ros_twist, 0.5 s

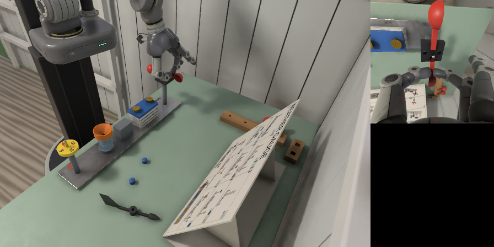R 465 199 162, 17 21 -96, -23 96 17, 3, tips 0 -15 158, 30 94 176, 0 12 159, -30 103 174. Base. Camera 1083 -321 665, -53 51 -68, 67 74 4

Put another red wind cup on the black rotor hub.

twist: {linear: {x: -0.002, y: 0.001, z: -0.009}, angular: {x: -0.10, y: 0.06, z: 0.00}}
gripper: {position: 0.000}
thumb: {thumb_x: 0.000, thumb_y: 0.000, thumb_z: 0.000}
index: {index_x: 0.000, index_y: 0.000, index_z: 0.000}
middle: {middle_x: 0.000, middle_y: 0.000, middle_z: 0.000}
ring: {ring_x: 0.000, ring_y: 0.000, ring_z: 0.000}
cmd_vel: {linear: {x: 0.000, y: 0.000}, angular: {z: 0.000}}
